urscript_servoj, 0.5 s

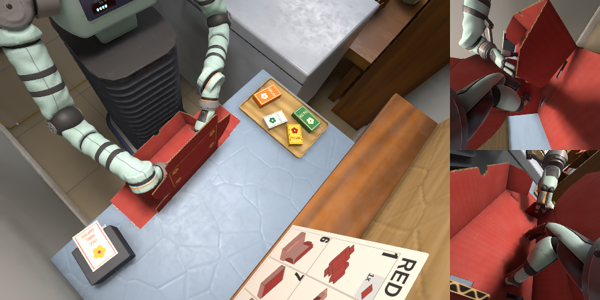R joints 31 16 -11 77 87 -101 -38, 475 -127 13, 2 3 -100, 7 100 3, 81, tips 12 -8 102, 18 89 104, 3 90 105. L joints 23 21 -39 103 39 -59 -20, 458 26 37, 52 5 -85, -24 97 -9, 0, tips 16 -46 99, 18 -54 107, 2 -53 98. Torso joints 266. Base. Camera 727 -235 903, -22 30 -93, 65 75 9
servoj([0.5394, 0.2742, -0.1917, 1.3485, 1.5254, -1.7635, -0.6690]) # right
rq_move(0) # right
set_thumb([0.012, -0.008, 0.102]) # right
set_index([0.018, 0.089, 0.104]) # right
set_middle([0.003, 0.090, 0.105]) # right
servoj([0.4012, 0.3615, -0.6801, 1.7903, 0.6773, -1.0233, -0.3551]) # left
rq_move(255) # left
set_thumb([0.016, -0.046, 0.099]) # left
set_index([0.018, -0.054, 0.107]) # left
set_middle([0.002, -0.053, 0.098]) # left
set_torso([0.266])
set_base([0.000, 0.000, 0.0000])

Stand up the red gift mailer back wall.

servoj([0.5416, 0.2883, -0.2018, 1.4036, 1.5271, -1.8075, -0.5757]) # right
rq_move(58) # right
set_thumb([0.013, 0.003, 0.105]) # right
set_index([0.018, 0.075, 0.105]) # right
set_middle([0.003, 0.079, 0.105]) # right
servoj([0.4045, 0.3582, -0.6854, 1.7555, 0.6722, -1.0106, -0.3651]) # left
set_thumb([0.020, -0.068, 0.083]) # left
set_index([0.017, -0.037, 0.101]) # left
set_middle([0.004, -0.041, 0.093]) # left
set_torso([0.265])
set_base([0.000, 0.000, -0.0001])
